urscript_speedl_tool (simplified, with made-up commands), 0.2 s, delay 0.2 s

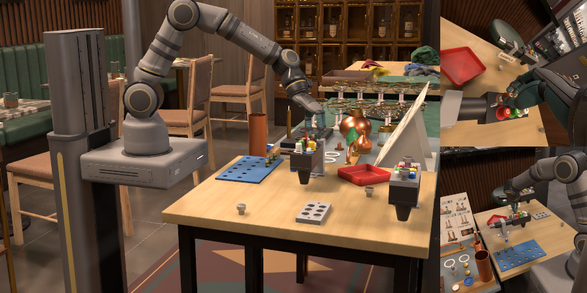R 245 354 1451, 0 100 -1, 52 -1 -85, 11, tips 13 28 105, 20 52 106, 5 52 106. Base. Camera 488, -1 25 97, 100 3 0

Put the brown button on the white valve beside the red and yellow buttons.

speedl(in_tool([0.007, -0.004, 0.007, 0.04, 0.00, -0.13]), a=5)
rq_move(255)
set_thumb([0.000, 0.000, 0.000])
set_index([0.000, 0.000, 0.000])
set_middle([0.000, 0.000, 0.000])
set_base([0.000, 0.000, 0.00])
